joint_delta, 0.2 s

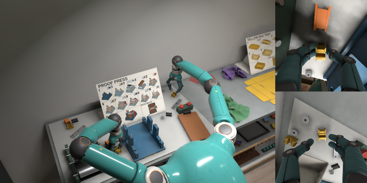R joints 118 66 -82 48 -80 96 -13, 650 -395 74, 0 1 -100, -93 -37 0, 40, tips 0 -29 146, 12 28 147, -12 28 147. L joints 145 75 -115 119 -70 69 -15, 450 197 26, -1 0 -100, 21 -98 0, 19, tips 0 18 144, 12 -18 146, -12 -18 146. Torso joints 372. Base. Camera -364 603 1177, 65 -44 -63, -56 -83 0

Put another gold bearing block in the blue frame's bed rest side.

R500502500503500499503499t500500500i500500500m500500500 L501501501501501501500485t500474486i500522491m500522491 B500500500
